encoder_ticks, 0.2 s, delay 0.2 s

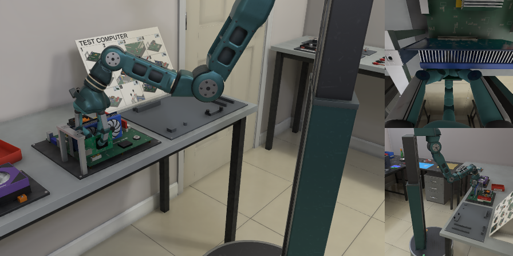R joints -18 20 94 10 -76 167, 513 167 76, -4 1 -100, -84 -54 2, 5, tips 0 -7 151, 6 3 150, -16 9 152. Torso joints 718. Base. Camera 17 1042 579, 21 -88 -43, -97 -25 2
1840,2272,3116,2165,1181,3954,5,0,-7,151,6,3,150,-16,9,152,718,0,0,2048

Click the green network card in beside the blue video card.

1838,2269,3100,2165,1199,3952,23,0,17,135,-20,-12,127,16,-9,128,718,0,0,2048
